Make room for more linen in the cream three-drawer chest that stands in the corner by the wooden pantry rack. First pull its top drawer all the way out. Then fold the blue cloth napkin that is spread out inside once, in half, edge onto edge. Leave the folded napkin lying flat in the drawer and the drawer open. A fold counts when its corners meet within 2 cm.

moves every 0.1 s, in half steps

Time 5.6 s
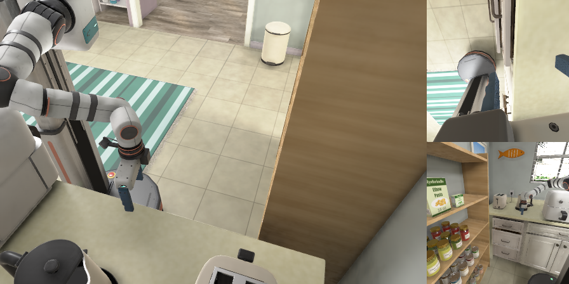C545 R446687392500600500492500400096e384603388

R500500503
R503496503
R514484500498498496500e500500500
R535466495496494490500e496504502
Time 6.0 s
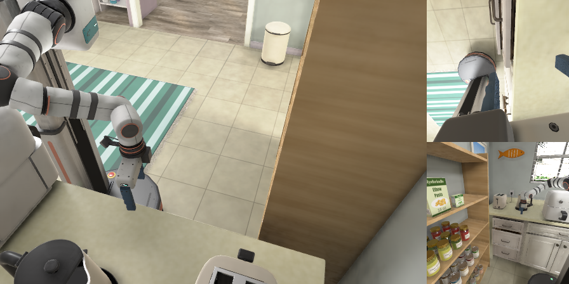C545 R448685392502600499493500400096e384602388

R554444490494490483500e504498498
R570420487491486478500e506488500
R580396486490482473500e506484500
R583374486487482471500e500482500
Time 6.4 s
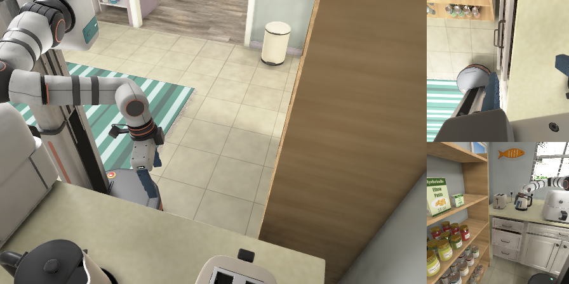C545 R464665389520598494504493400096e385599388

R580354483482482466500
R570338482479482464500
R555330483479482464500
R538332486478484465500
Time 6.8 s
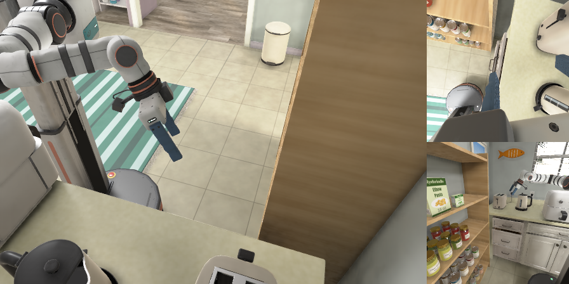C545 R478629384547587484513475404096e385593388

R522338488480486466500e493486502
R508350491481488471500
R498372493483492475500
R491396495485494478500
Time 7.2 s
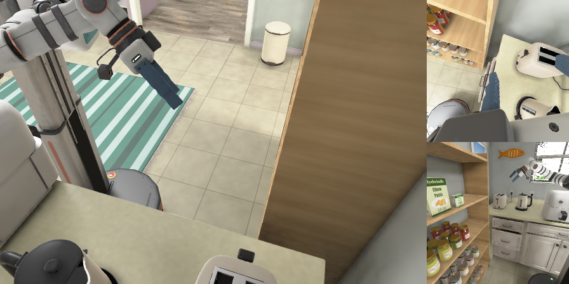C545 R478599382565573477514459410096e381588389

R491422497488496483500
R496454499493498490500
R499480501
hold
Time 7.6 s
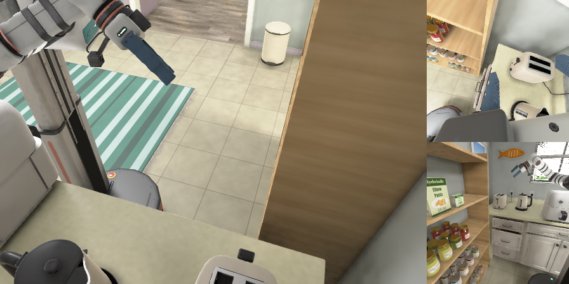C545 R477590381570567475512454412096e381589389

hold
hold
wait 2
R502496507
hold
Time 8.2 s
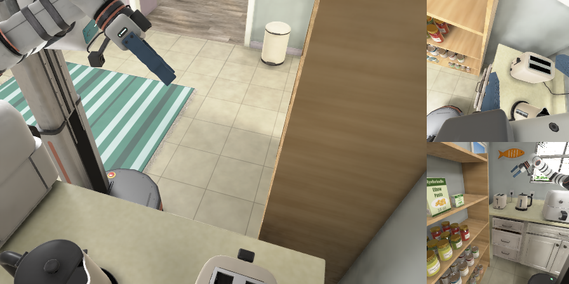C545 R477590382570567475512454412096e380587389

hold
hold
hold
hold
R503500503
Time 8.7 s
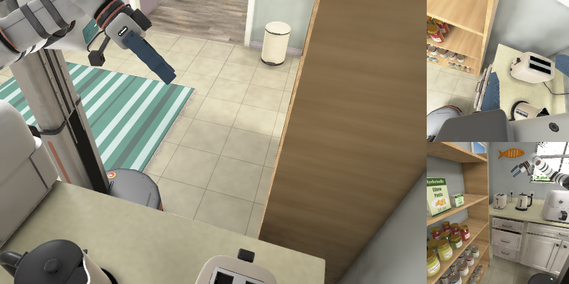C545 R477590382570567475512454412096e379586389

R507506501501500499500
R510514498503498500500
R515522495504498501500
R518532495506498500500
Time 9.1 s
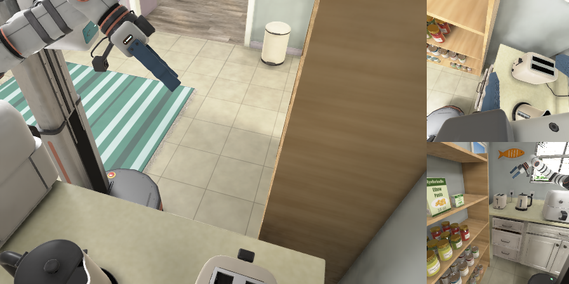C545 R479593381570568477513456411096e381588389

R523540497507500498500
R528552497508498500500e535562501
R530562498510498501500e540568505
R533572504511498503500e543576510
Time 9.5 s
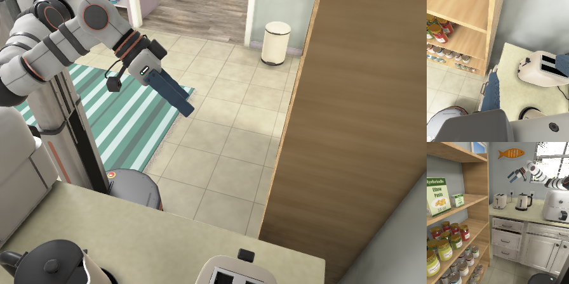C545 R485605380570569483515463408096e389604388

R533584509513500504500
R533596518513500507500
R532604528514498508500
R532612539517498511500
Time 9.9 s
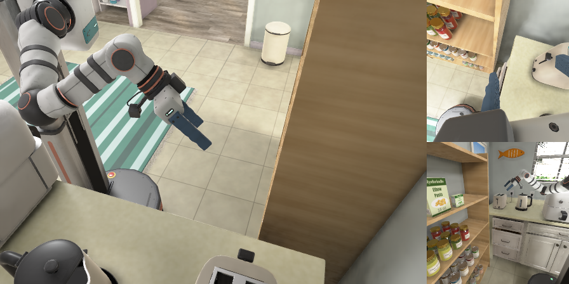C545 R492626383567574492518474405096e399622394

R528616540516504512500
R526610531513518512500
R517598511510538513500
R507582496503552514500
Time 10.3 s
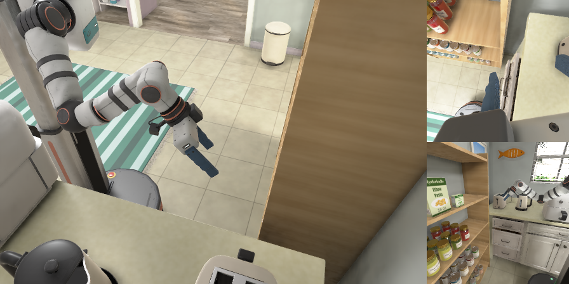C545 R498651388558581492505486401096e409640410

R497566489493554516500
R486550489482546519500
R477534489472536523500
R472520492468528528500
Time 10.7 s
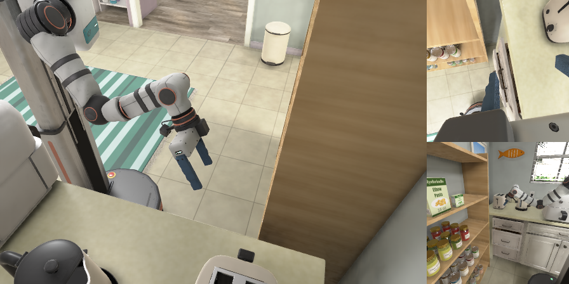C545 R496664386539585464474473407096e418648427

R467506499467520529500
R468498508467516529500
R473488516467514526500
R476480522468512525500
